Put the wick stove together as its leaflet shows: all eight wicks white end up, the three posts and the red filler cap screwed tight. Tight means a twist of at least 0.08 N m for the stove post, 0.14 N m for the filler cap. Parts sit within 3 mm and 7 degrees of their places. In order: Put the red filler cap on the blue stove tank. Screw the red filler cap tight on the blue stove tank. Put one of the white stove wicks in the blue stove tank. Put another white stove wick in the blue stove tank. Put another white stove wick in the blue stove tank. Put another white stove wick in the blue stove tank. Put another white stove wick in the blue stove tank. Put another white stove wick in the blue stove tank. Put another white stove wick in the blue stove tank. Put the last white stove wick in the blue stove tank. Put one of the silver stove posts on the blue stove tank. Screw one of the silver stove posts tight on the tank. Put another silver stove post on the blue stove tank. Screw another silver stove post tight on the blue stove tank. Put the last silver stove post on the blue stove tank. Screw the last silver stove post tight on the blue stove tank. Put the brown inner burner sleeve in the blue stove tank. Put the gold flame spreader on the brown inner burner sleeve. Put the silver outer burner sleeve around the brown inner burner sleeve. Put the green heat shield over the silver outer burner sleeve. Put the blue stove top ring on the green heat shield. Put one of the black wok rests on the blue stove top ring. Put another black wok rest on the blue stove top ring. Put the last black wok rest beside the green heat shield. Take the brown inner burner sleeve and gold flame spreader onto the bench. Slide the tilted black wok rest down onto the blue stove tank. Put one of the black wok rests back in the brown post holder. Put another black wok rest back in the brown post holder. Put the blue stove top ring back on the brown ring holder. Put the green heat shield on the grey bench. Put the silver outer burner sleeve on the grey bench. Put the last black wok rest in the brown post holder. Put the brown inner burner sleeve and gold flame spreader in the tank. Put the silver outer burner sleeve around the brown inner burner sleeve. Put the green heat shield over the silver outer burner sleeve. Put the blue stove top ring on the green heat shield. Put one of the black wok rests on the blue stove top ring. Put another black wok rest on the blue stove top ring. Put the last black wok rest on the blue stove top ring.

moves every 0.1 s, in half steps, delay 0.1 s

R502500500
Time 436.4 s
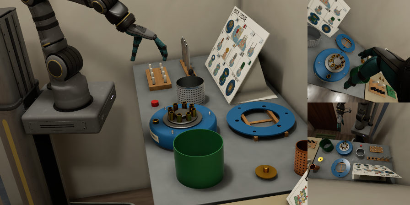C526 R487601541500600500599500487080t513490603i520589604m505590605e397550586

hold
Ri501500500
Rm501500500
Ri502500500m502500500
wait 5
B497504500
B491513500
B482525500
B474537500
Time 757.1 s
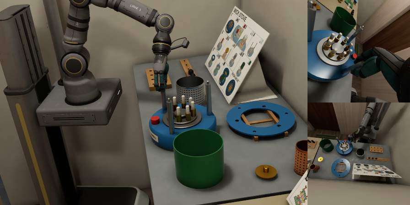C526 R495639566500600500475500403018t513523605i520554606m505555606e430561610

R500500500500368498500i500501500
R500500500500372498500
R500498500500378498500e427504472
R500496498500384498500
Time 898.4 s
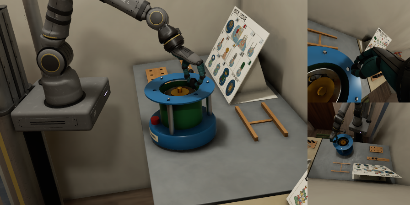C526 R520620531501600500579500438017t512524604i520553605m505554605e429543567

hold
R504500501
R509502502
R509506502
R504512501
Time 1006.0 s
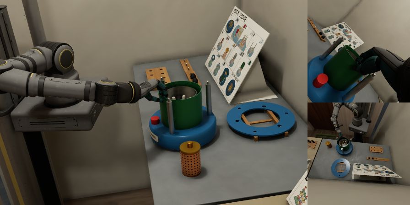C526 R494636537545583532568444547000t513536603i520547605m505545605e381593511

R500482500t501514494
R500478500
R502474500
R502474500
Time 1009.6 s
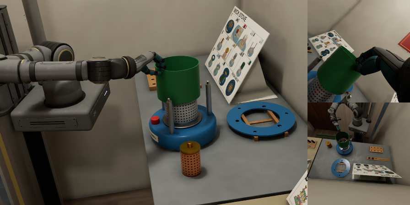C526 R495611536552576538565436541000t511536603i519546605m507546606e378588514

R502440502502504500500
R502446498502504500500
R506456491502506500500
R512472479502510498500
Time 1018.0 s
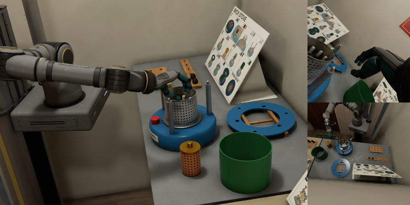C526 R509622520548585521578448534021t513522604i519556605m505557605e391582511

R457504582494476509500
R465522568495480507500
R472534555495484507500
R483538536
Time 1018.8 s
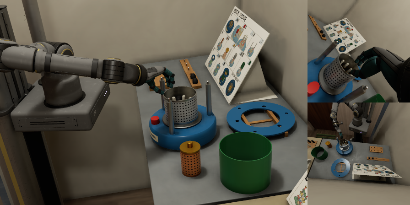C526 R498628540537590525574456551021t513522604i519556605m505557605e387579513

hold
hold
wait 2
R500514500
R500528498
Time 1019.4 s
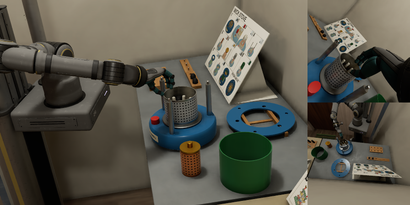C526 R498629540537590525574456551021t513522604i519556605m505557605e387579513

R500542498500500502500
R500546500t500502500i501499500m500498500
R500542500t500505500i501497500m500495500
R500532500
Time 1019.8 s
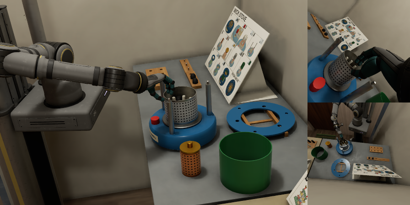C526 R497635540536590525574456551021t513523604i520556605m505556605e388582512

R500518500t500504500i500497500m500495500
Rt500504500i500497500m500495500
Rt500504500i500497500m500495500
Rt500504500i500496500m500495500
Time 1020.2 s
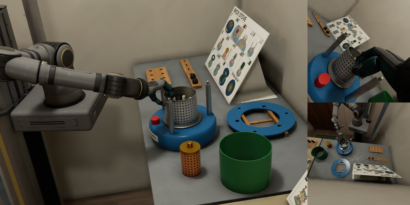C526 R497639540536590525574456551011t513528604i520552605m505550605e389584511

Rt500504500i500496500m500495500
Rt500504500i500496500m500497500
Rt500504500i500496500m500500499
Rt500504500i500496500m500501499
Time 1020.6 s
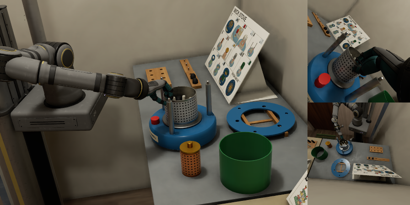C526 R497639540536590525574456551002t513532604i520548605m506546606e389584511

Ri500498500m500499499
Rt500506498i499498499m500494499
Rt501512495i498494498m499491497
Rt502517492i497492496m499490495
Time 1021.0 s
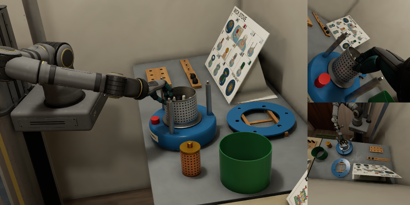C526 R497639540536590525574456551000t513534605i521547606m506546605e389584511

hold
Rt502516493i498491496m499489495
hold
R502500498
hold
R502500498
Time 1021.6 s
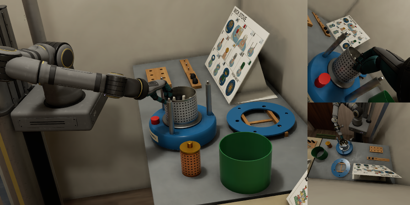C526 R497639540536590525574456551000t513536604i520546605m506545606e389584511

hold
hold
R502498498
R502494498
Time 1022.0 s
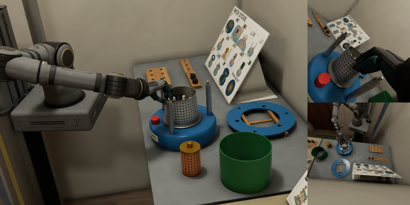C526 R497640540536590525574456551000t513536604i520546605m506545606e389584511

R502490498
R500484500
R500478498
R500476498
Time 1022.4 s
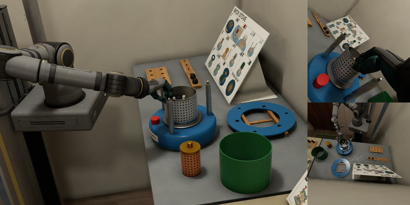C526 R498638540536590525574457551000t513536604i520546605m506545606e389583511

R500480498
R500486500
Ri498492497m498489493
R500494500
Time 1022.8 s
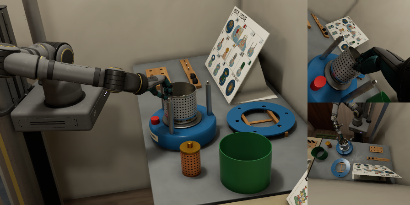C526 R497635540536590525574457551000t513536604i520546605m506545606e388582512

hold
hold
hold
R502494500500500498500
R500490500499500496500
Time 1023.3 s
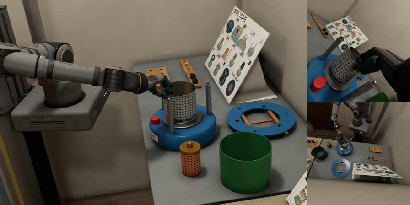C526 R497634540536590525574456551000t513536604i520546605m504545606e388581512

R500486500499500494500t501515494
R500486500499500494500
R502482500
R502480500
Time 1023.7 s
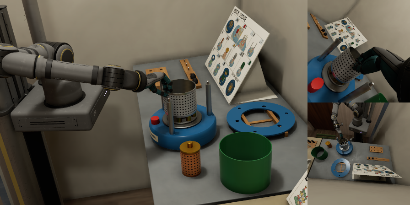C526 R497632540538589524573455552000t512536604i519545605m504545606e387582512

R500476500500500498500
R500476500
R500472500
R502470502
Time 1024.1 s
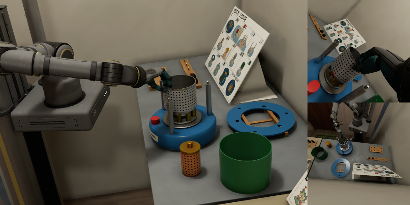C526 R497628540539589524572454552000t512536604i519545605m504545606e386580513

R502466500
R502464500
R500464500
R500462500
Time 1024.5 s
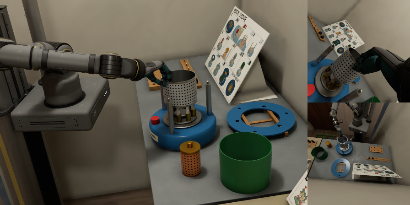C526 R497622540539589524572454552000t512536604i520545605m504545606e385578514

R502462500
R502462500
R502462500
R500464500
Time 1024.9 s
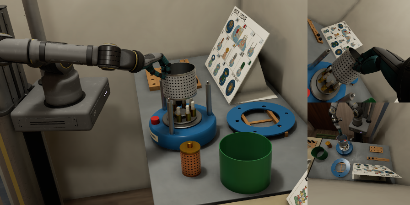C526 R497616540539589524572454552000t512536604i520546605m504545606e385575516

R502464500
R502466500
R502468500e500482510
R500472500
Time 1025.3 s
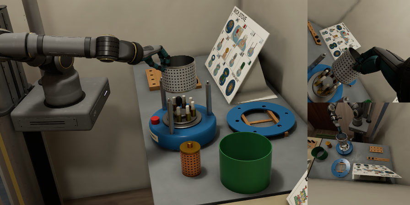C526 R497610540539589524572454552000t512536604i520546605m504545605e384572518

R500476500
R502480500
R502486500
R502492500
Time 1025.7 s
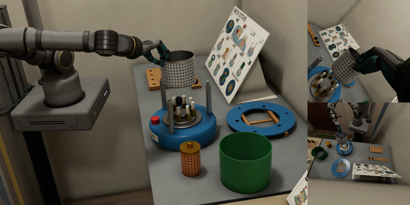C526 R497606540539589524572454552000t512536604i520546605m504545605e384570519

hold
hold
hold
hold
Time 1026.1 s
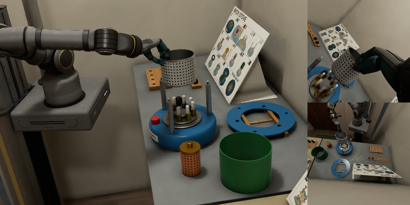C526 R497605540539589524572454552000t512536604i520546605m504545606e384569519

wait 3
R502498510500504500500
R502498520500508500500
R502498532502512500500
R504500540502514500500
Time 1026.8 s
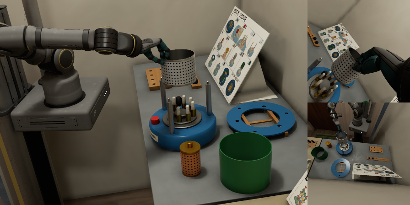C526 R498605541540589523573454550000t512536604i520546605m504545606e384568520

R504498552502518500500
R506498562500524500500
R507496574502528500500
R508496582502532500500
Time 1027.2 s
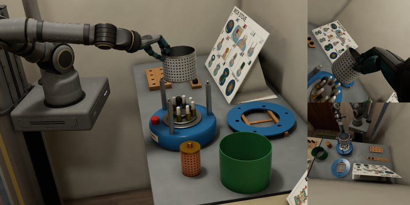C526 R498605549542589520578454542000t512536604i520546605m504545605e382563525

R508496592502534498500
R509498596502534498500
R508500582502528498500
R508500562502522500500
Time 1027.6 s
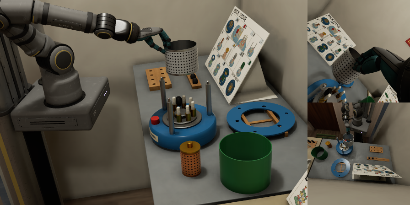C526 R500604565545588511585453525000t512536604i520546605m504545605e383551539

R509498543502516500500e514472560
R512490540503514495500e515486525
R512492540502514498500e522502479
R509502555502520500500e541502461
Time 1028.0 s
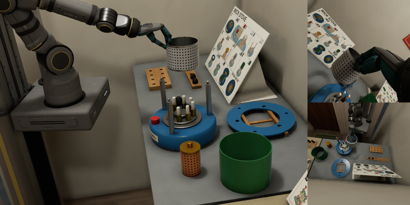C526 R501604574547588506587453514000t512536604i520546605m504545605e386545551

R504518573503528504500e566494472
R505528585502532502500e585480507
R509534586502530500500e594472542
R512546581500528498500e593470579
